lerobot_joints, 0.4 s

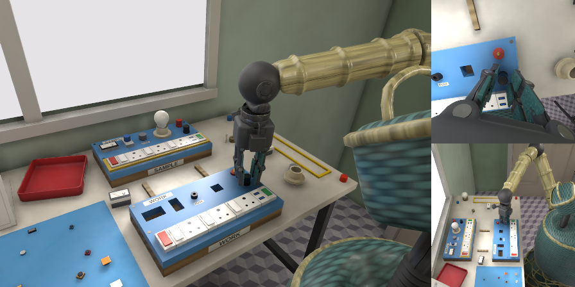R joints 147 26 75 120 -39 -79 92, 434 50 76, 0 -1 -100, -19 -98 1, 27. Torso joints 223. Camera -81 334 509, 80 -30 -52, -32 -94 5
{"j1.pos": 147.4, "j2.pos": 25.8, "j3.pos": 74.6, "j4.pos": 119.8, "j5.pos": -39.1, "j6.pos": -79.1, "j7.pos": 92.2, "grip.pos": 24, "t1.pos": 223.1}

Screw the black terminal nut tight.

{"j1.pos": 136.6, "j2.pos": 27.4, "j3.pos": 86.0, "j4.pos": 119.7, "j5.pos": -45.2, "j6.pos": -86.2, "j7.pos": 49.7, "grip.pos": 24, "t1.pos": 222.5}
